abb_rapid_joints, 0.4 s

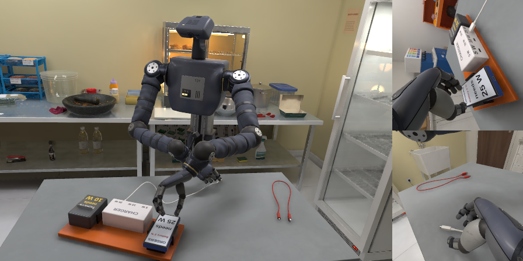R joints 36 3 -64 83 71 -56 8, 355 207 43, -58 34 -74, 51 86 0, 27, tips 15 17 124, 15 76 126, 6 43 74, -10 40 66, -21 39 59. L joints 54 23 -44 65 55 -50 -59, 743 158 111, 54 20 -82, -35 94 0, 28, tips 15 -25 124, 21 -68 126, 4 -68 125, -12 -69 122, -28 -71 109. Torso joints 772. Base. Camera 1413 431 666, -89 -27 -35, -31 95 6
T_ROB_R: MoveAbsJ [36.0,3.1,-63.9,82.6,70.7,-56.1,7.9], vmax, fine, tool0;
T_ROB_R: g_MoveTo 27.3;
T_ROB_R: Set_thumb [14.8,17.5,124.2];
T_ROB_R: Set_index [15.3,76.3,125.6];
T_ROB_R: Set_middle [6.0,43.3,74.4];
T_ROB_R: Set_ring [-9.8,40.4,66.1];
T_ROB_R: Set_little [-21.1,38.7,59.2];
T_ROB_L: MoveAbsJ [53.7,22.6,-44.5,64.6,54.8,-49.6,-59.1], vmax, fine, tool0;
T_ROB_L: g_MoveTo 27.9;
T_ROB_L: Set_thumb [15.0,-25.4,124.2];
T_ROB_L: Set_index [21.2,-68.2,125.7];
T_ROB_L: Set_middle [4.1,-68.2,125.5];
T_ROB_L: Set_ring [-12.5,-68.7,121.7];
T_ROB_L: Set_little [-27.6,-70.7,109.4];
Set_torso [771.6];
Set_base [0.0,0.0,0.0];

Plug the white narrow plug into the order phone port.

T_ROB_R: MoveAbsJ [36.2,0.4,-64.9,78.8,72.6,-56.7,3.7], vmax, fine, tool0;
T_ROB_R: g_MoveTo 19.9;
T_ROB_R: Set_thumb [14.8,22.5,124.2];
T_ROB_R: Set_index [15.3,71.3,125.6];
T_ROB_R: Set_middle [5.8,43.3,74.3];
T_ROB_R: Set_ring [-9.8,40.4,66.2];
T_ROB_R: Set_little [-20.8,38.7,59.3];
T_ROB_L: MoveAbsJ [53.7,22.6,-44.4,64.6,54.9,-49.5,-59.1], vmax, fine, tool0;
T_ROB_L: g_MoveTo 28.3;
T_ROB_L: Set_thumb [15.2,-25.9,124.9];
T_ROB_L: Set_index [20.9,-68.5,125.6];
T_ROB_L: Set_middle [4.1,-68.6,125.4];
T_ROB_L: Set_ring [-12.4,-69.0,121.7];
T_ROB_L: Set_little [-27.6,-71.1,109.4];
